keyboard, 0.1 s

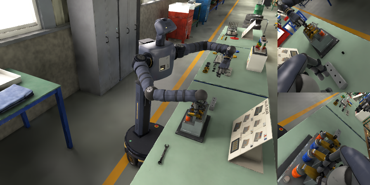R 402 795 1054, 0 100 0, 42 0 91, 6, tips 15 36 125, 24 57 126, 6 59 125, -10 40 65, -21 39 59. L 704 736 1503, 0 100 0, 62 0 78, 23, tips 15 -27 124, 24 -66 125, 6 -66 125, -9 -40 66, -21 -39 59. Base. Camera 1823, 1 53 85, 100 -3 0

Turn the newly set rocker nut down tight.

R> e8 x6 index 0 -2 0 middle 0 -2 -1 ring 0 0 -1 little 0 1 -1 L> x1
